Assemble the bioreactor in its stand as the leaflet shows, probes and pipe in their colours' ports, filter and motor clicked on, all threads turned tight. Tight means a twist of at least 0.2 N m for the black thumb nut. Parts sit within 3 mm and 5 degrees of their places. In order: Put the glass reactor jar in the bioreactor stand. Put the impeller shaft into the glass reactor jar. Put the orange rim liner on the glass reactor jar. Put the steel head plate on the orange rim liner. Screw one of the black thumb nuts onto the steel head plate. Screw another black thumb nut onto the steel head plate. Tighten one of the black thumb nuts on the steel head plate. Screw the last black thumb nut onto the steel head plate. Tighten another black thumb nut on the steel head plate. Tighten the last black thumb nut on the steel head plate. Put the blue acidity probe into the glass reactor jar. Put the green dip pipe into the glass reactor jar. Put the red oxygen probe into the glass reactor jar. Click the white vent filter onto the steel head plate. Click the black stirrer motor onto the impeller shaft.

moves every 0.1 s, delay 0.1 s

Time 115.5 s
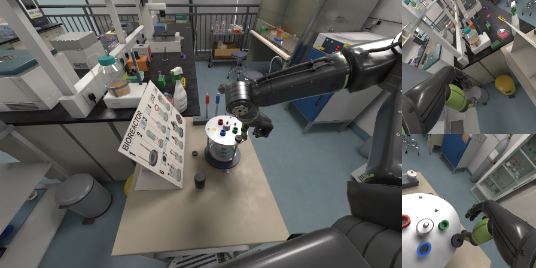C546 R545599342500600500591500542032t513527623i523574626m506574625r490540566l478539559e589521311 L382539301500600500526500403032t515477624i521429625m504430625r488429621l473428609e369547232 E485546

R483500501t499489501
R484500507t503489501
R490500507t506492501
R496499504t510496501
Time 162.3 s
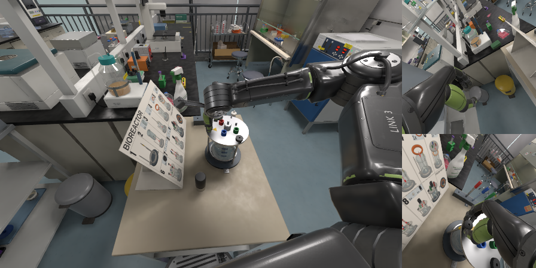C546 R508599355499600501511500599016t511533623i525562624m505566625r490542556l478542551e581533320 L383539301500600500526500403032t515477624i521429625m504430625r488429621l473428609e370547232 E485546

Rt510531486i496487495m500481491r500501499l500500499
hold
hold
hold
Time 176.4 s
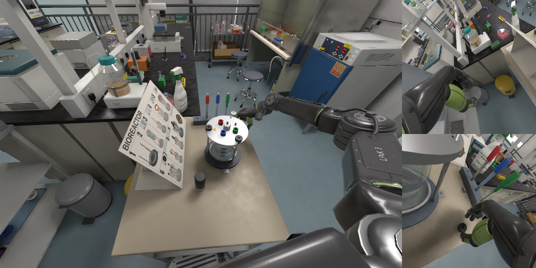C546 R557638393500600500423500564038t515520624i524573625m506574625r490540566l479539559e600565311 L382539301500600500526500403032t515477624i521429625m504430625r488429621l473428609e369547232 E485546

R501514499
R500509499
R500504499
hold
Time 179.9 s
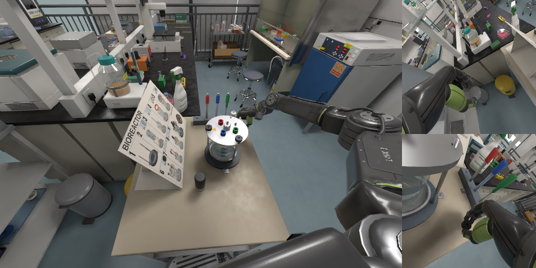C546 R556629391500600501427500569019t516530624i524565626m505563625r490541557l479541552e604558309 L382539301500600500526500403032t515477624i521429625m504430625r488429621l473428609e369547231 E485546

R487447487500514499500r500501499
R487446487500515500500m500491496r500502499
R486447486500515500500
R482450484499515500500e500476497
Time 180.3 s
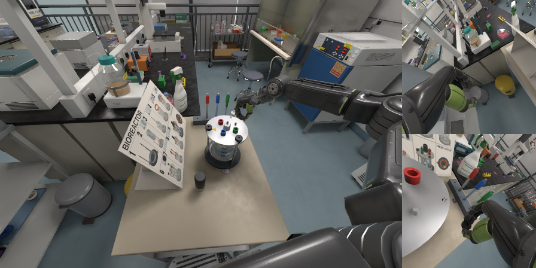C546 R550606387501600501443499582018t516531624i524565625m506563625r490543556l478542551e608546305 L382539301500600500526500403032t515477624i521429625m504430625r488429621l473428609e369547232 E485546

R477461481499515500500
R472478477500514500500
R473493477500512500500
R479500482500508500500
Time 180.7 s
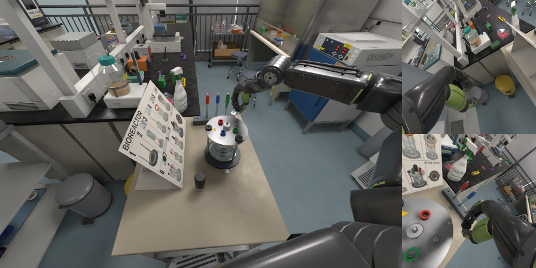C546 R539593378501600501461499592018t516530624i524565625m506563625r490543556l478542551e607540305 L382539301500600500526500403032t515477624i521429625m504430625r488429621l473428609e369547232 E485546

R488502488500505500500
R496501494499502500500
hold
hold
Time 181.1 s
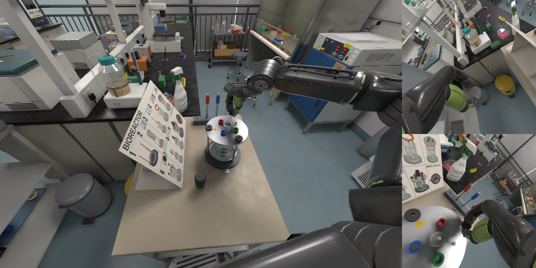C546 R535594374501600500467500594018t516530624i524565625m506563625r490543556l478542551e606540306 L382539301500600500526500403032t515477624i521429625m504430625r488429621l473428609e369547232 E485546

hold
R500499499
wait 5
R501500499
hold
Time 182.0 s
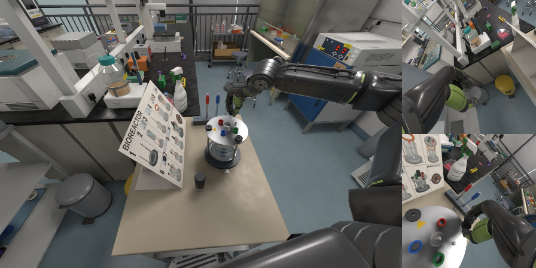C546 R534594374501600500467500594018t516530624i524565625m506563625r490543556l478542551e606540306 L382539301500600500526500403032t515477624i521429625m504430625r488429621l473428609e369547232 E485546

hold
hold
R500501498
R500504497
R500505497
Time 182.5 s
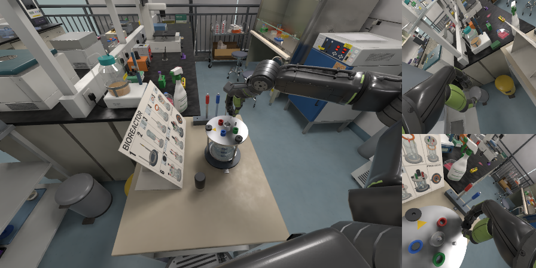C546 R534595374501600500467500594018t516530624i524565625m506563625r490543556l478542551e606540306 L382539301500600500526500403032t515477624i521429625m504430625r488429621l473428609e369547232 E485546

R500503499
R501502501
R502503501
R501504500t501521493i498487496m500492497
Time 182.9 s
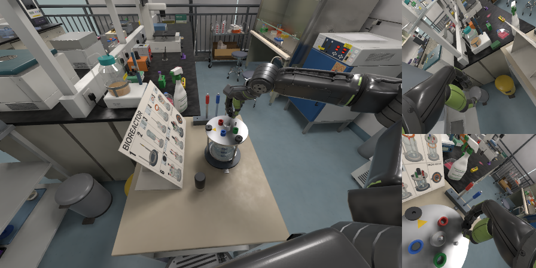C546 R534597374501600500466500594018t516530624i524565625m506563625r490543556l478542551e606541306 L382539301500600500526500403032t515477624i521429625m504430625r488429621l473428609e369547232 E485546

R501504499
R501503498
R501502498
hold
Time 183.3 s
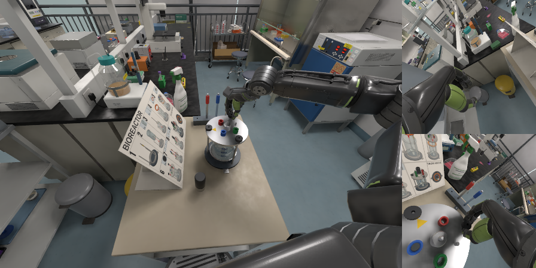C546 R534598374501600501467500594018t515531624i524565625m506563625r490543556l478542551e606541307 L383539301500600500526500403032t515477624i521429625m504430625r488429621l473428609e369547232 E485546

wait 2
R500502499t501511497i499493498m500496498
R500501500t500501500i500500501m500499500
R499500503t500498500i500502500m500502500
R497500506t500497500i500504500m500504500e493496505
R496499508500500501500t500491499i500510499m500511500r500499502l500499501
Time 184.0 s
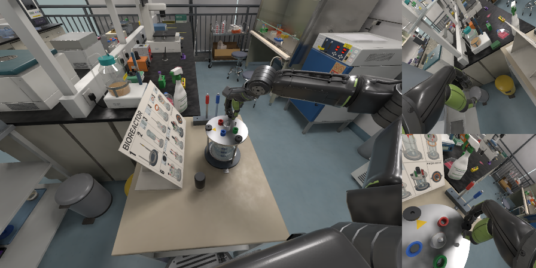C546 R534599376501600500467500594026t515525625i524566626m506565625r490543556l478542551e604541308 L382539301500600500526500403032t515477624i521429625m504430625r488429621l473428609e369547232 E485546

R495497509t500493499i500508500r500500504l500499503
R491497507t501496499r500499503l500499503
R487498504r500498506l501498506
R486498506t503505500l500500503
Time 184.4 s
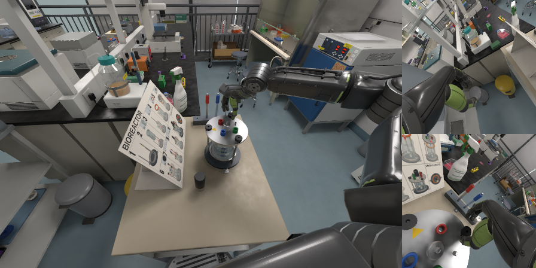C546 R530598378500600500466500594048t513511624i524574625m506574625r490541560l478540555e601540310 L382539301500600500526500403032t515477624i521429625m504430625r488429621l473428609e369547232 E485546

R489498511t503509500r500500503l500500503
R496498515t501511500r500500502l500500502
R504498515t499510500r500500502l501499502
R511499511l501500501
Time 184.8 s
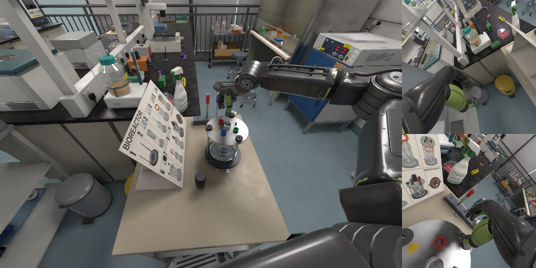C546 R528598384500600500467500594039t517521624i524574625m506575625r490541565l478539559e597540313 L382539301500600500526500403032t515477624i521429625m504430625r488429621l473428609e370547232 E485546

R516499505t498501500r500500501l501500501
R517499498t498498500
R514499491t498496500
R509500486t498493501
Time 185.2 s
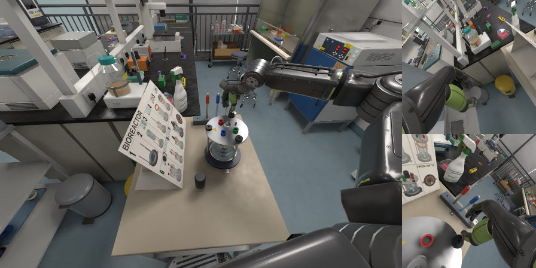C546 R534598384500600500467500594032t515527623i524574625m506575625r490541566l479539559e601541310 L383539301500600500526500403032t515477624i521429625m504430625r488429621l473428609e369547231 E485546

R504500483t499490501e508497493
R497500482t501487502
R490500485t504488502
R484499491t507491501
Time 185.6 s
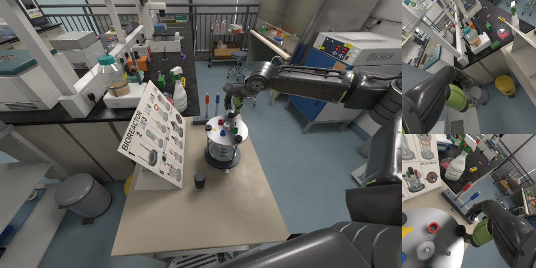C546 R534598379500600500467500594043t509516624i524574625m506575625r490541566l479539559e603540308 L382539301500600500526500403032t515477624i521429625m504430625r488429621l473428609e369547232 E485546

R481499498t508497500
R484499506t507502500
R490499511t504505500
R498499514t501507500
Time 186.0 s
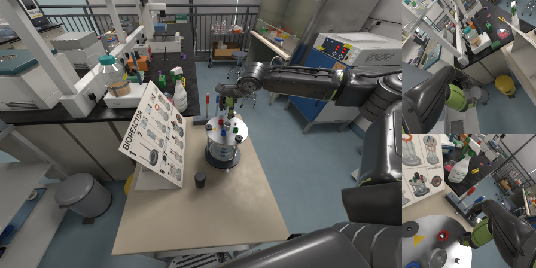C546 R528598381500600500466500594047t519513625i524574625m506575625r490541566l479539559e599540312 L382539301500600500526500403032t515477624i521429625m504430625r488429621l473428609e369547232 E485546

R505499513t499506500
R511499509t497506499
R516500505t495504499
R517500499t494501500
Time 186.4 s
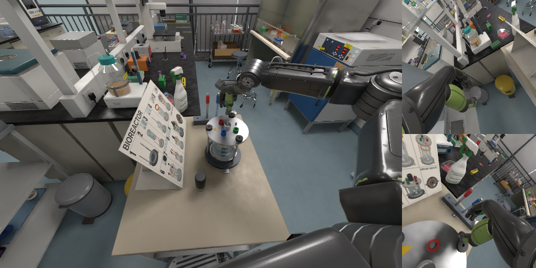C546 R531598385500600500467500594037t521523624i524574625m506575625r490541566l479539559e598540312 L383539301500600500526500403032t515477624i521429625m504430625r488429621l473428609e370547232 E485546

R516501492t493498500
R512501486t493495501
R507501483t495490501
R498501482t498487502e504496496
